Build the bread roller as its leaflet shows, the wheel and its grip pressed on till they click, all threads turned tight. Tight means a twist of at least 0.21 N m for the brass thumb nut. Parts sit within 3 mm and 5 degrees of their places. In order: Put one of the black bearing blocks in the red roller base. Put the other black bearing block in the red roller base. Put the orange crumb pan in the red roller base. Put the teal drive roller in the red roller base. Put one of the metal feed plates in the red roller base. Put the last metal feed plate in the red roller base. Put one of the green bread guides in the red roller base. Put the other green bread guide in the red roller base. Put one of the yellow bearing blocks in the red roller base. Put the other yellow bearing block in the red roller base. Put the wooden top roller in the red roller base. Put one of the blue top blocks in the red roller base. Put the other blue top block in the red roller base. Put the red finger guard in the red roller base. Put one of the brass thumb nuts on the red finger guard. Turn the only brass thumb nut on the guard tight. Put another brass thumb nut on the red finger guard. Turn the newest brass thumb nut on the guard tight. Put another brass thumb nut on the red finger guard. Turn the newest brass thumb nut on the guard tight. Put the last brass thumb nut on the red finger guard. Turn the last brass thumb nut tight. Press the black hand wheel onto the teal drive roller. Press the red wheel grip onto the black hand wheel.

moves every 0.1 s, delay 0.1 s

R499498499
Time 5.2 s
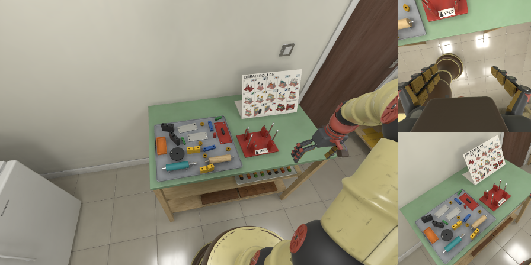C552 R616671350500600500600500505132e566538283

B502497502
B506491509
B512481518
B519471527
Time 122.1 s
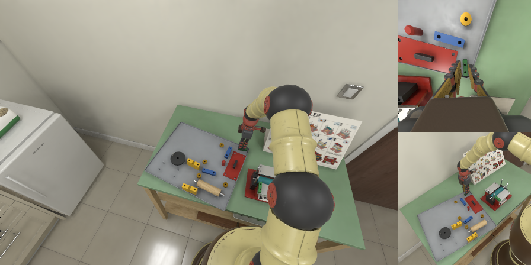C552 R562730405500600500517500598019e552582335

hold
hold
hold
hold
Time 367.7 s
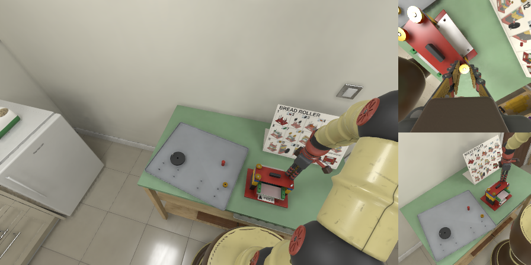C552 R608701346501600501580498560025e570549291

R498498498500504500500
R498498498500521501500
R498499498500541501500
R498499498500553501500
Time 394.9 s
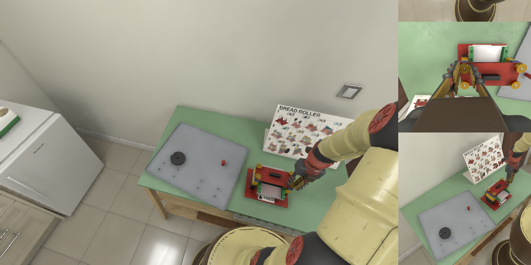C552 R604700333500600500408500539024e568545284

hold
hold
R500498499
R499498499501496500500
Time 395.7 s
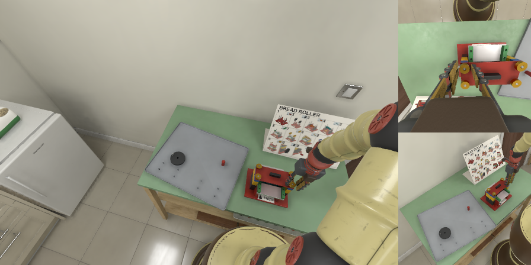C552 R604700333500600501400500507035e568545284

R499499499500441499500
R499499498500441499500
R499498499500441500500
R499498499500441500500
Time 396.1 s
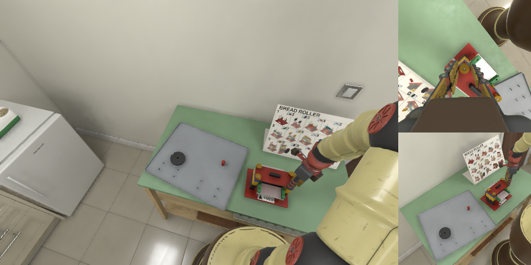C552 R604700333500600500427501432035e568545284

R500498499501441500500
R499499498500441500500
R499498499500441500500
R499498499500440500500
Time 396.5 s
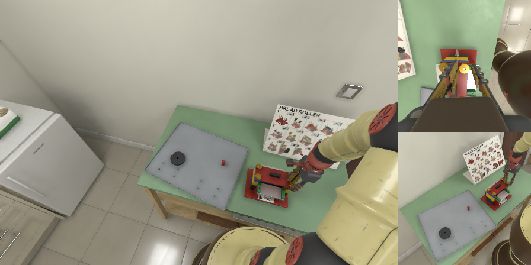C552 R604700333500600501500501400035e568545284

R499498499500441500500
R500499499500441499500
R499499499501441499500
R499498499501441500500
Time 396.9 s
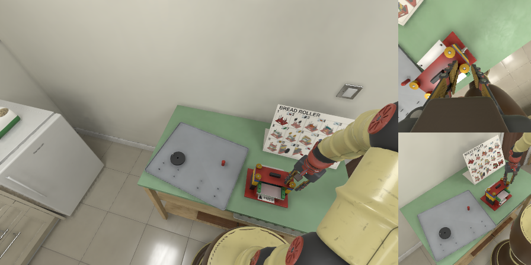C552 R605700333500600501574500432035e568545284

R499498498500441500500
R500498499500440500500
R499499499500440499500
R499499499500441499500
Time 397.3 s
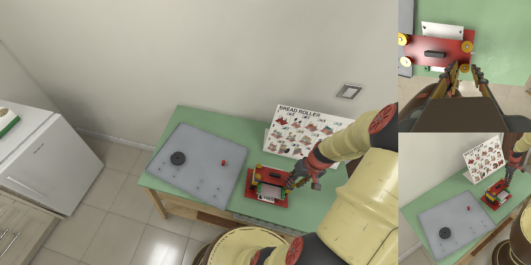C552 R605700333500600501600500508035e568545284

R498499499500441499500
R499498499500441500500
R499498499500441500500
R500498499500441500500
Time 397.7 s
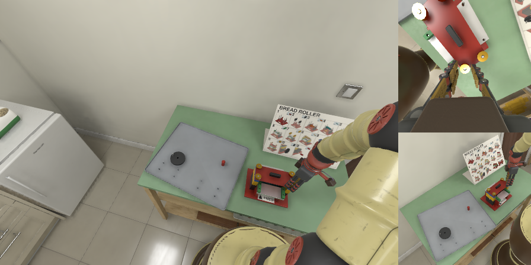C552 R604700333500600500562500579035e568546284

R499498499501441500500
R499498499501441500500
R499499498500441499500
R499499499500444499500
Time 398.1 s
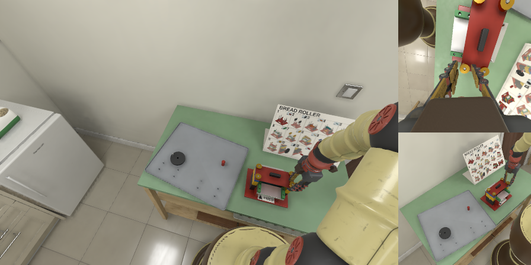C552 R604700333500600501485499599035e568546284

R499498499500463500500
R499498499
hold
hold
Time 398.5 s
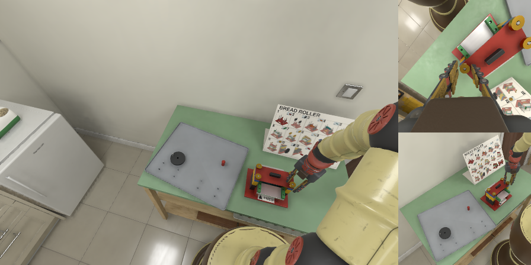C552 R604700333500600500445500583035e568546284

R499498499500500500464
hold
hold
hold
hold
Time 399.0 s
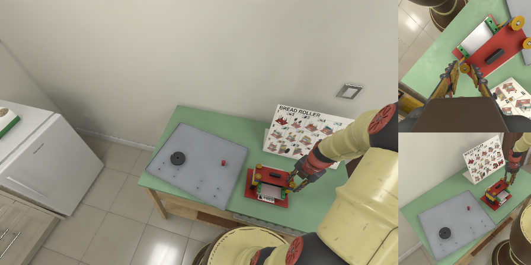C552 R604700333500600500445500583027e568546284

R499499498
hold
hold
hold
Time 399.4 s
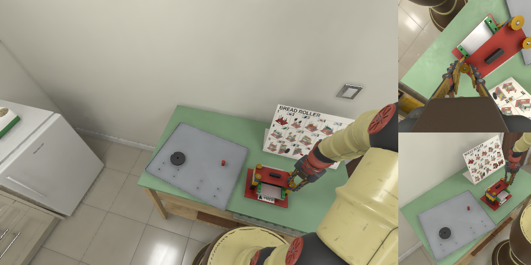C552 R605700333500600501445499583025e568546284

hold
R499499498500512500500
R499499498500534500500
R499499498500552500500
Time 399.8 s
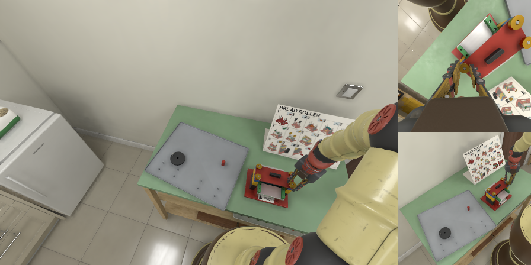C552 R605700333500600501454499589025e568546284

R499499498500559500500
R499499498500560500500
R499499498500560500500
R499499498500560500500
